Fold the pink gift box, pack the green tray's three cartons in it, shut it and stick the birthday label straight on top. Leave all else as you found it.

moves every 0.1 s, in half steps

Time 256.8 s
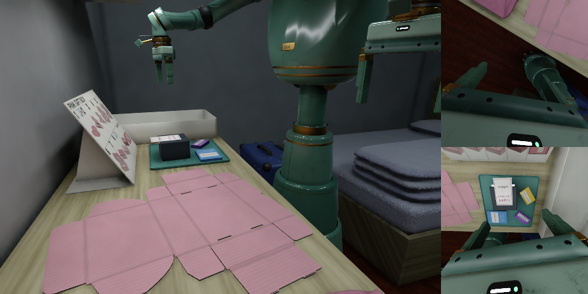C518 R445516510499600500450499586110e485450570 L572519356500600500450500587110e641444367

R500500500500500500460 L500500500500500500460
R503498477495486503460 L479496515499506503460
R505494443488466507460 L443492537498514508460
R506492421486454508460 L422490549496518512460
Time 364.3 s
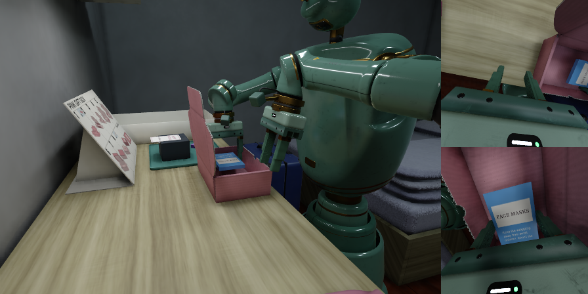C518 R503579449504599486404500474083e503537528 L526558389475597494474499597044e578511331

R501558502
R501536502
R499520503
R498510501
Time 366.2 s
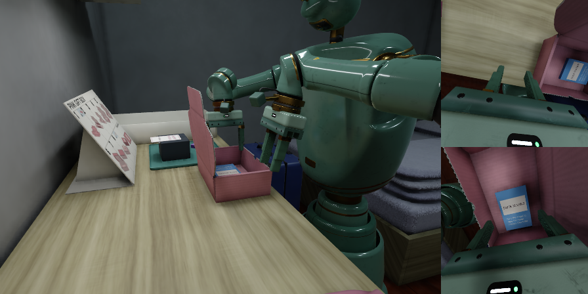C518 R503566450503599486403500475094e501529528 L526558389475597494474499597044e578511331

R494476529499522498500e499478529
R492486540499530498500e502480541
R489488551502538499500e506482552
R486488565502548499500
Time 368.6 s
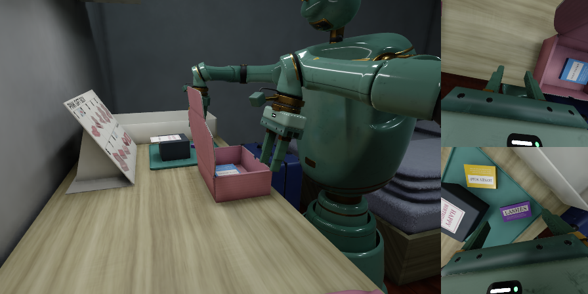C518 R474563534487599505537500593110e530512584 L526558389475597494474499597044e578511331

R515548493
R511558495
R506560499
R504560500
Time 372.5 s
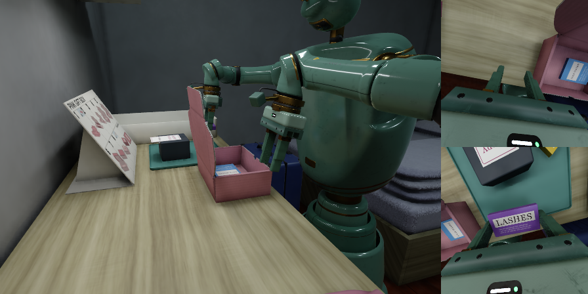C518 R488560504487599497476500597093e519514573 L526558389475597494474499597044e578511331

R546498376498426501500
R547498369497422499500
R546498367497420499500
R541500367497422499500
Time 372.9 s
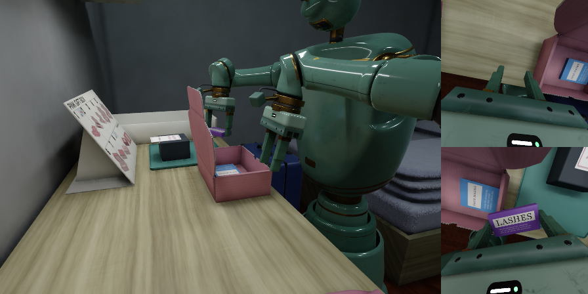C518 R497560475491599490426500568093e505517552 L526558389475597494474499597044e578511331

R539502371497424499500
R534502379498428501500
R529504389498434501500e487530391
R524504401497442499500e496532402
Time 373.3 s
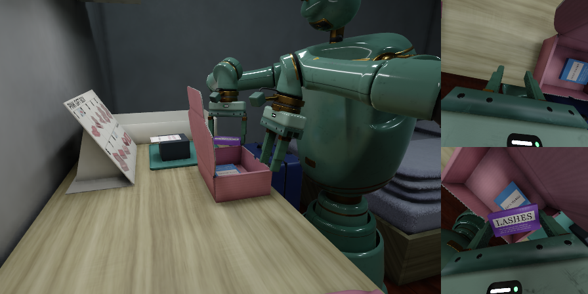C518 R505560448498599487402500518093e499521526 L526558389475597494474499597044e578511331

R518504419497452499500e504526418
R515506432498460501500
R513508445497468502500
R510510454498474501500
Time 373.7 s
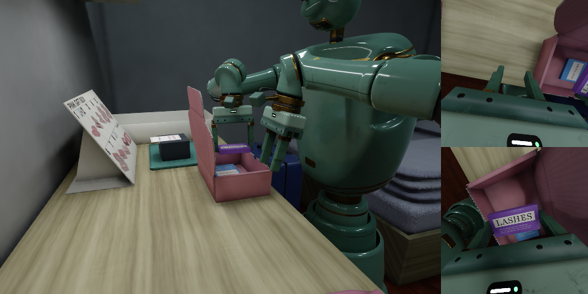C518 R509562432502599486401500486093e500526510 L526558389475597494474499597044e578511331

R505512466498480501500
R506520475498486501500
R503542486500492500500
R501566497500498500500
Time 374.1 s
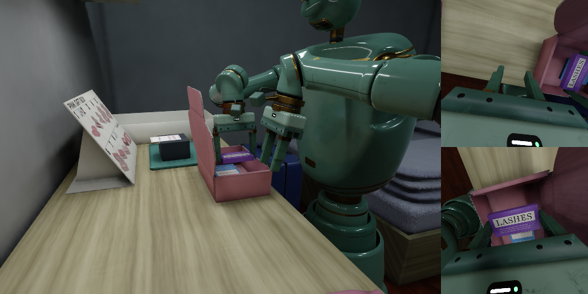C518 R510567427504599487403500474093e503530504 L526558389475597494474499597044e578511331

R500578500e520566506
R500576500
R503556501
R503534501
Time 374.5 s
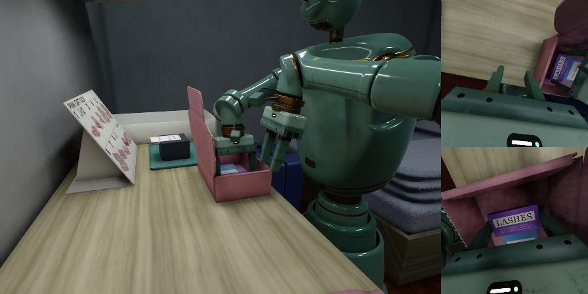C518 R510583426504599487403500474093e507542505 L526558389475597494474499597044e578511331

R501520502
R501512502
hold
hold
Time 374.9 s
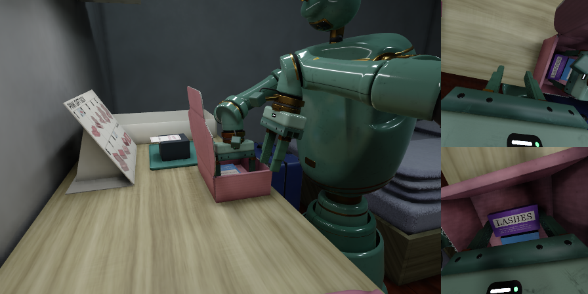C518 R510586427504599487403500474093e508545505 L526558389475597494474499597044e578511330

R500498500
hold
R500498500500500500514
R500498500500500500511
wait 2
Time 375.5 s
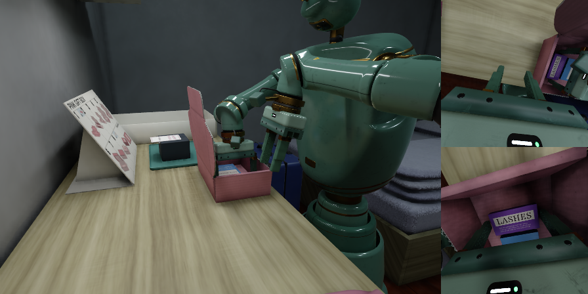C518 R510586426504599487403500474104e508544505 L526558389475597494474499597044e578511331

R503500501
hold
R500492500
R500458500
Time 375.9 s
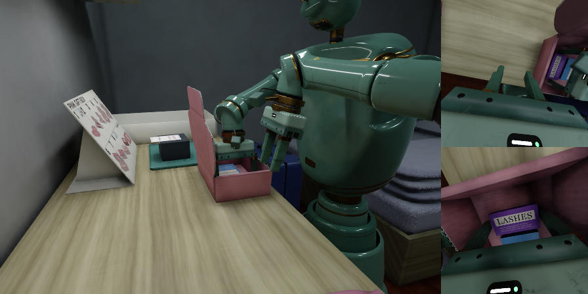C518 R510586426504599487403500474104e507544505 L526558389475597494474499597044e578511331

R500422500
R501406502
R499410503500500500503e481438495
R498442513500504500500
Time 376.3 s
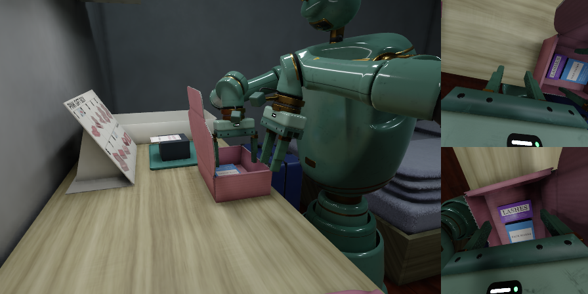C518 R510568427503599486403500474104e503531504 L526558389475597494474499597044e578511331

R497470523500510500500
R495486534502516499495
R495490538502518499500
R493490546500520500500
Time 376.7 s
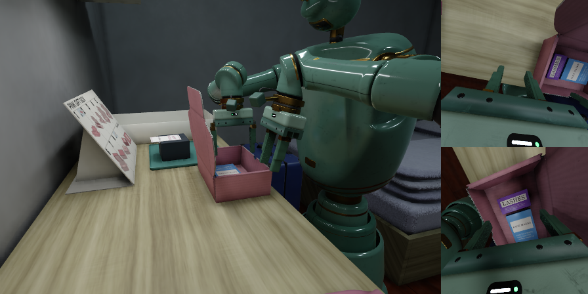C518 R509563433502599486401500485102e500527511 L526558389475597494474499597044e578511331

R490492557500526500500
R487492571502532499500e496490570
R484492582502538499500
R480494594502546499500
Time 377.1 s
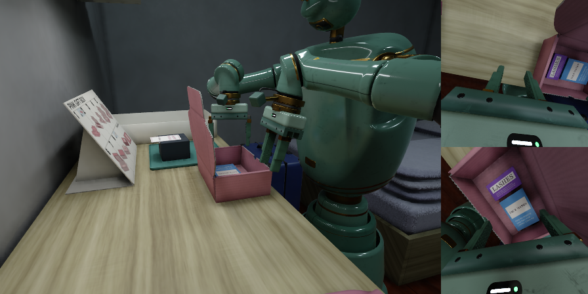C518 R506561449498599486400500510102e500524527 L526558389475597494474499597044e578511331

R476494606502552499500
R468494617502558499500e526482615
R462494626502566499500e538482617
R451494631502572499500e549480615
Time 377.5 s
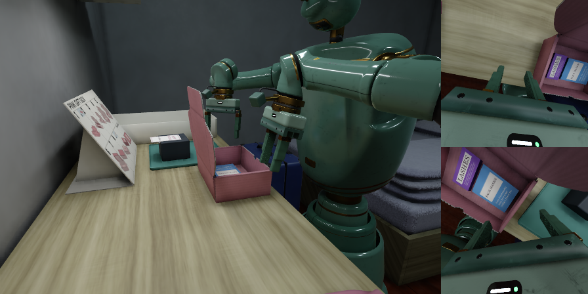C518 R499560474493599487414500552102e505520552 L526558389475597494474499597044e578511330

R439494631502576499500
R427496626502580499500
R416498619502584499500
R405498609503584501500
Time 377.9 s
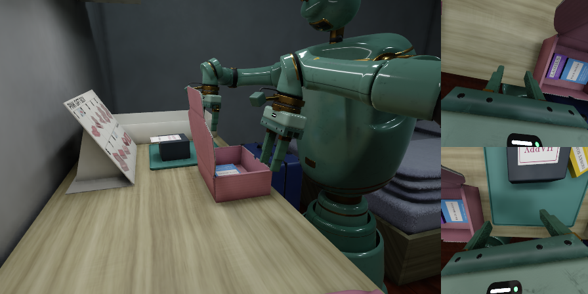C518 R483559501488599493459501591102e517515571 L526558389475597494474499597044e578511330

R401498595503580501500
R401500579503574501500
R404500565503566501500
R411500554503560501500
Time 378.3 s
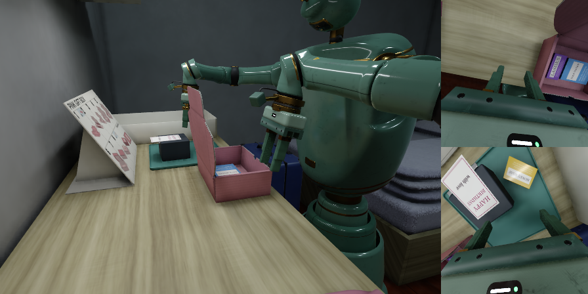C518 R462559519487599501514501599102e517514572 L526558389475597494474499597044e578511330

R421502543503552501500
R432502534502544503500
R442504528502536503500
R452506522501530502500
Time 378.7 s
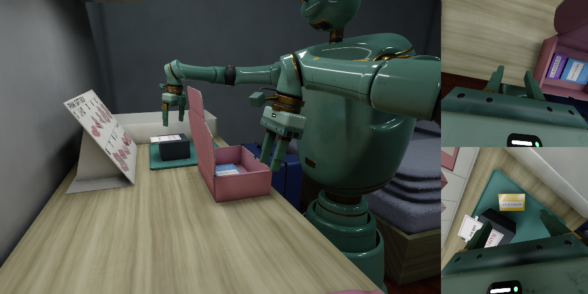C518 R447560527489599506548500588102e512513565 L526558389475597494474499597044e578511330

R461506517501524502500
R469508514501520502500
R476510510501516502500
R487508506
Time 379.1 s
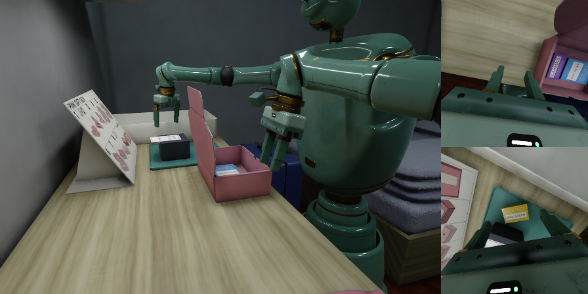C518 R440562530490599508561500579102e509514560 L526558389475597494474499597044e578511330

hold
hold
R500498500
hold
R502504499
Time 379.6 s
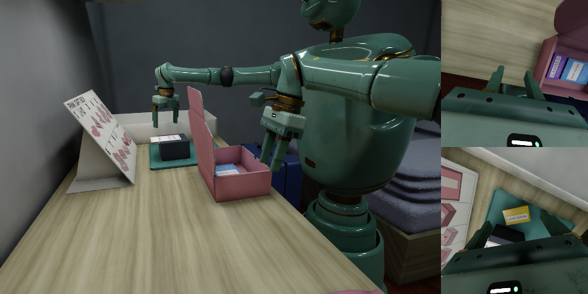C518 R439562531489599508562500579102e509514560 L526558389475597494474499597044e578511331

R507524496500502500500
R510548494500504500500
R507558496
R503560498
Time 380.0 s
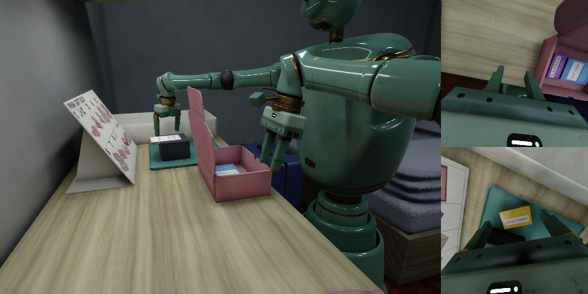C518 R440573530490599508563500578102e509518560 L526558389475597494474499597044e578511330

R502560499
R503558501
R503546501
R501532502
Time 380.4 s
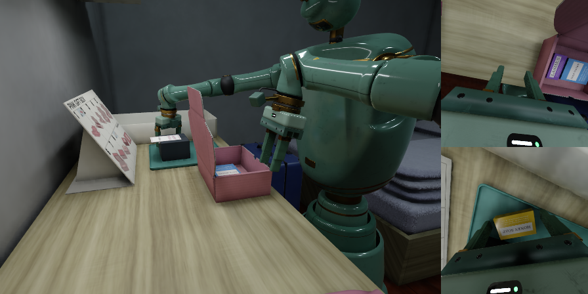C518 R440585530490599508563500578102e510523559 L526558389475597494474499597044e578511330

R500518500
R502510499
R502510499500500500472
hold
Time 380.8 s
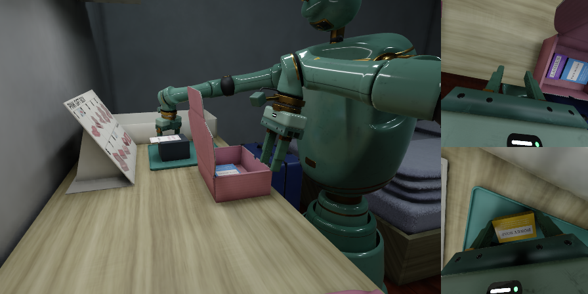C518 R440586530490599510563499578080e509524558 L527558389475597494474499597044e578511331

R500510496
hold
hold
R500510500497500502492
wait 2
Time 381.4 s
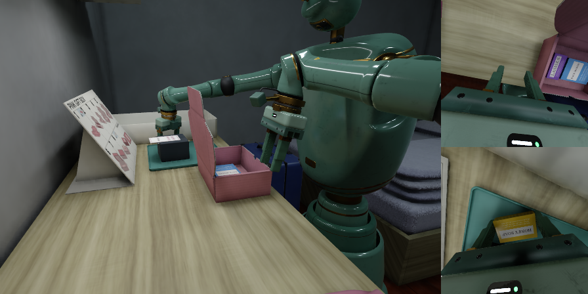C518 R440586530490599510563499578079e509524558 L527558389475597494474499597044e578511330

R500486500
R500444500
R500404500
R502392499
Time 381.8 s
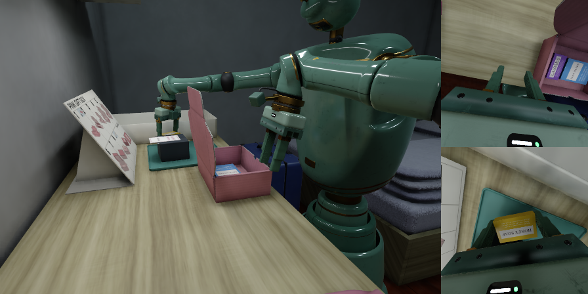C518 R440572530489599509563501578079e510520560 L526557389475597494474499597044e578511330

R502418499
R500458500
hold
hold
hold
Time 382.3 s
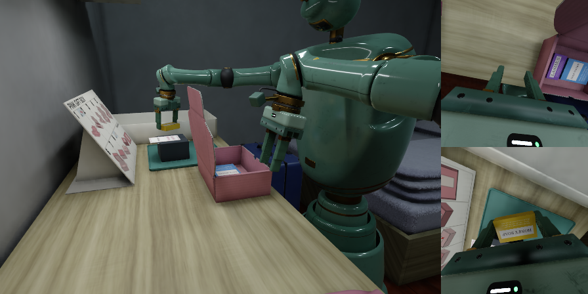C518 R440564530489599509563500578079e509515560 L526558389475597494474499597044e578511330

R513490494500496500500
R525484487500492500500
R535484484499490498500
R543488479499486498500
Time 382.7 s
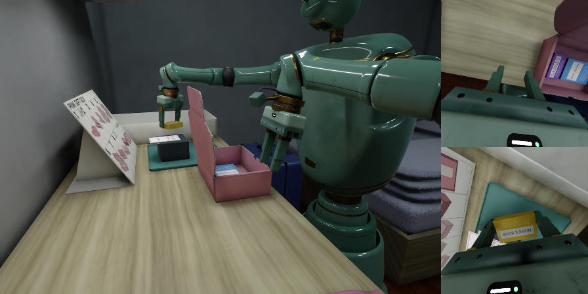C518 R445562527488599508559500581079e511514563 L526558389475597494474499597044e578511330

R553490472499482498500
R567492464499478498500
R581494453499474498500
R594494443499470498500
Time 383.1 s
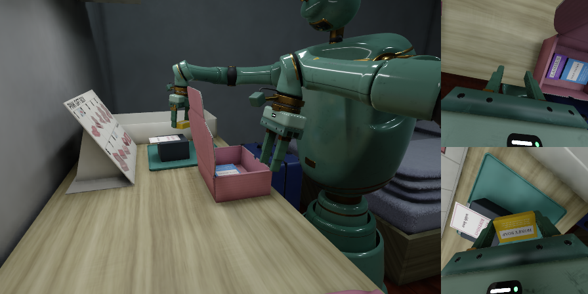C518 R459560519487599506545501589079e515514569 L526558389475597494474499597044e578511330

R605494429499464498500
R608496416501460497500
R609498401501460497500
R603498393499460498500
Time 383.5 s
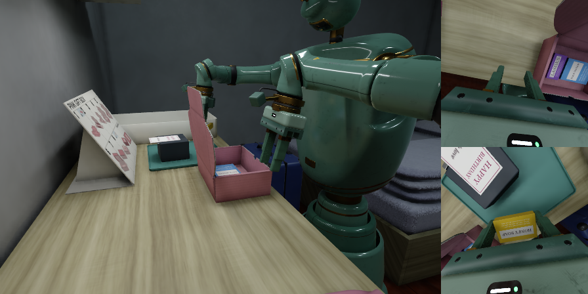C518 R482560501486599503517500598079e514513567 L526558389475597494474499597044e578511330

R587500384499462498500
R571500378499466498500
R553502379499470498500
R537504388499474498500
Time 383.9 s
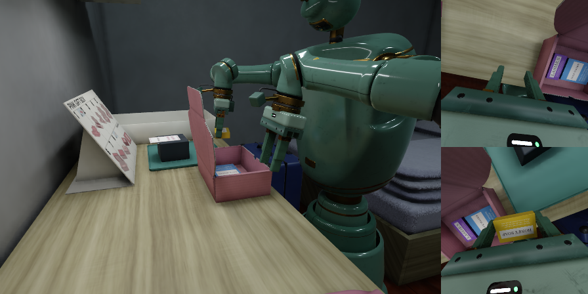C518 R497560475486599499492500600079e503511548 L526558389475597494474499597044e578511331

R527506402497478499500e474510403
R519504416498484501500e483514419
R514506431498488501500
R509510445498490501500
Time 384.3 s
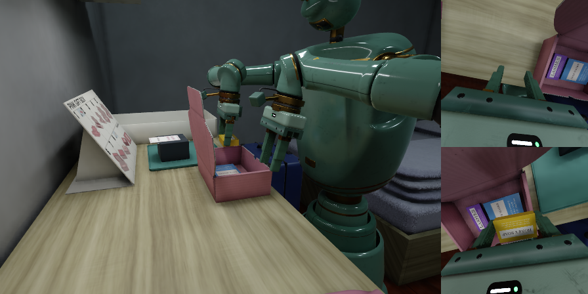C518 R502562457486599497479500598079e499513529 L526558389475597494474499597044e578511331

R507512458497492499500
R506516468499494498500
R504536484
R502556496
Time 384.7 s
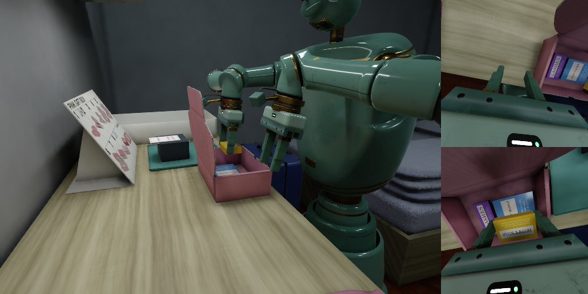C518 R503567450487599497474500597079e498517523 L526558389475597494474499597044e578511331

R501562502
R501560502e509554504
R502548499
R502532499
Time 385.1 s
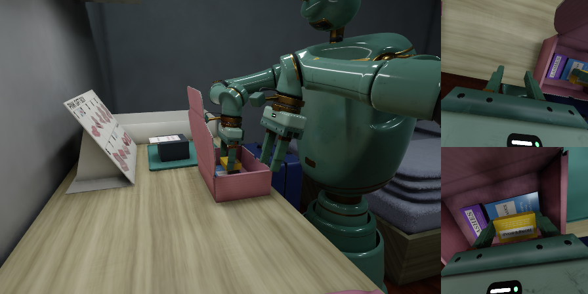C518 R503580449487599497474500597079e500528523 L526558389475597494474499597044e578511331

R503520501
R501510502
R500504500
hold
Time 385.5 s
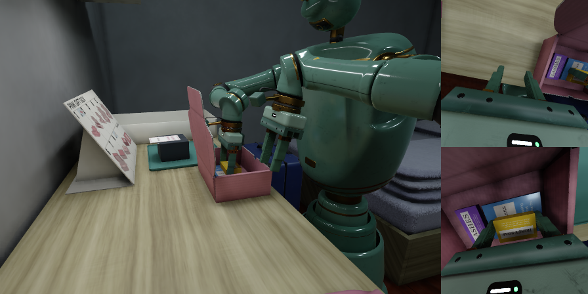C518 R503583450487599497474500597079e501530523 L526558389475597494474499597044e578511331

hold
R500498500
hold
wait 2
R503500501500500500514
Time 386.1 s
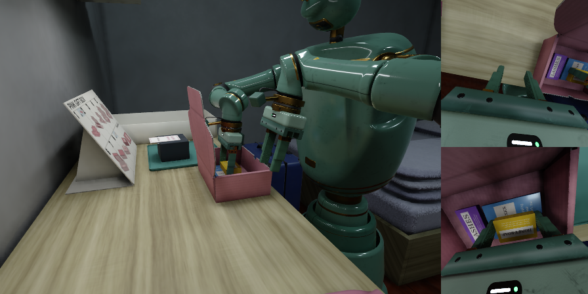C518 R503583449487599496474500597079e501530523 L526558389475597494474499597044e578511331

R503500501500500500509
hold
hold
hold
